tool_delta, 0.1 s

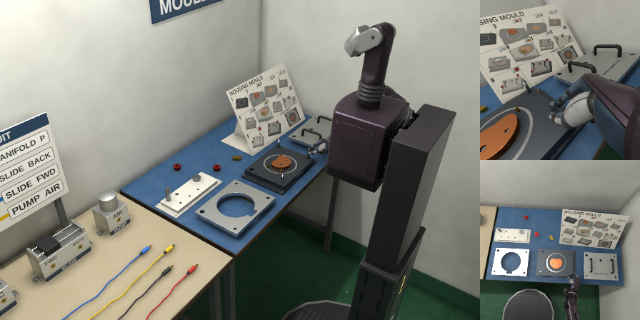R 290 1003 1513, -82 57 10, 11 -1 99, 2, tips 13 29 104, 13 50 106, 6 37 53, -8 36 47, -18 35 42. Base. Camera 1070, 0 57 82, 100 0 0

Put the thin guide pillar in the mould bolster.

R499500500500500500502t500498500i500502500m500500500r500499500l500500500 B500500500
